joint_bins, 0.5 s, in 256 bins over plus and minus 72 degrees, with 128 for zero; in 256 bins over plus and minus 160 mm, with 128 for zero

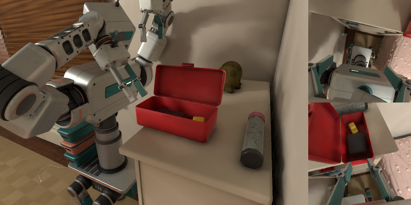R joints 136 46 -64 131 -130 143 33, 433 -223 427, 59 -2 -81, -3 -100 0, 48. L joints 167 16 -91 79 -90 150 -165, 335 71 572, 0 0 -100, 0 -100 0, 144. Torso joints 187. Camera 776 -701 635, -47 80 -38, 87 49 -5

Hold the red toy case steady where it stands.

121 128 122 142 124 119 148 201 114 114 132 111 122 103 140 116 129
